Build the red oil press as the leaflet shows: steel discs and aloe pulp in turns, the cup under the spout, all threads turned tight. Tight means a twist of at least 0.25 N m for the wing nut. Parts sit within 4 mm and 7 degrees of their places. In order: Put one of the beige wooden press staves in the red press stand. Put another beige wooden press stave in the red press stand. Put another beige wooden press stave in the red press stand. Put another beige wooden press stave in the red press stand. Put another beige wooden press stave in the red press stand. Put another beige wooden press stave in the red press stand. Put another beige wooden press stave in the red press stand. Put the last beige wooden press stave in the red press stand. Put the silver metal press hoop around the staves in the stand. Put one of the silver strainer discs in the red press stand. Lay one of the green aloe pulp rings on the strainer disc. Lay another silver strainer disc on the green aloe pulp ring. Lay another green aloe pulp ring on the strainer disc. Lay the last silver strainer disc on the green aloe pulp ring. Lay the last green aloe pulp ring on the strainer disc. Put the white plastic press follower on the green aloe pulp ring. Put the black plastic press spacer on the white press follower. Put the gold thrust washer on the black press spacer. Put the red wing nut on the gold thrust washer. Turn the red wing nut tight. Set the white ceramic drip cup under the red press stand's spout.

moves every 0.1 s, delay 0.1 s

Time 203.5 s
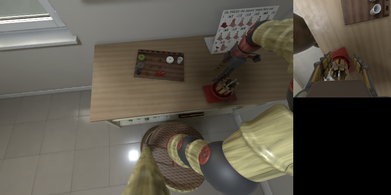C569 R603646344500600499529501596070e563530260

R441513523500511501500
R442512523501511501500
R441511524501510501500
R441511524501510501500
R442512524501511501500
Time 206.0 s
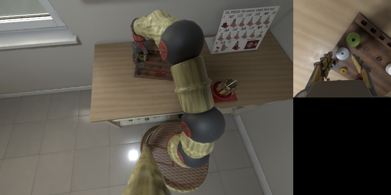C569 R492676391499600499585501552070e526556305

hold
hold
hold
R502498498
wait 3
R501502499
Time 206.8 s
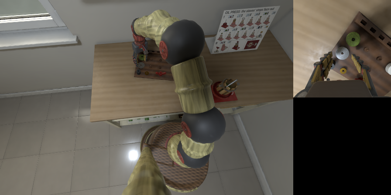C569 R492676391499600499585501553070e526556305

R501508499
R501515499
R500519499
R500516499501500499500
R500511499
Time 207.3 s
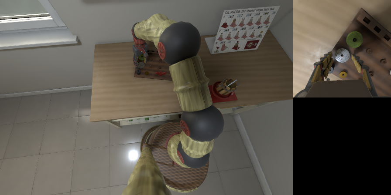C569 R492683391499600499585501552070e525558307

R501504498
R501501498
R501498499
R501498499500500500476
hold
hold
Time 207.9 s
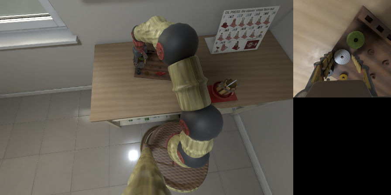C569 R492685391500600500585500553070e524560308

hold
hold
hold
hold
hold
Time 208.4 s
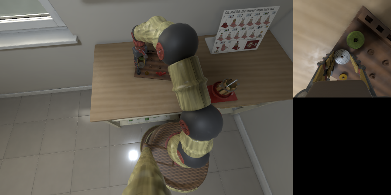C569 R492685391500600500585500553057e524560308

hold
hold
R500493499
R501487499
R504477497
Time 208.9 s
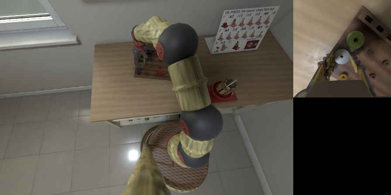C569 R492685391500600500585500553056e524559308

R510471495
R523470490
R536475484
R548479479
R555479476
